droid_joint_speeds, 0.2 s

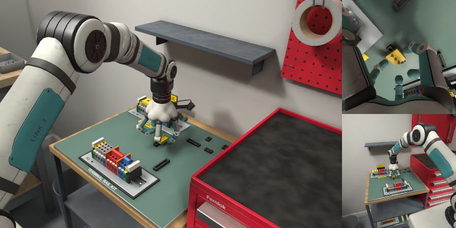R joints -12 47 75 1 57 -162, 698 139 38, 1 1 -100, -99 11 0, 104, tips 0 -126 121, 30 -10 147, 16 22 108, -16 22 108, -35 -11 147. Torso joints 594. Base. Camera 4 -411 650, 70 51 -50, 61 -80 3

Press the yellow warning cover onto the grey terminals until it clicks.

[-0.02, 0.18, -0.28, -0.04, 0.16, -0.05, 0.34, 0.000, 0.000, 0.000, 0.012, -0.003, 0.001, 0.000, 0.000, 0.000, 0.000, 0.000, 0.000, 0.000, 0.000, 0.000, 0.001, 0.000, 0.000, 0.00]
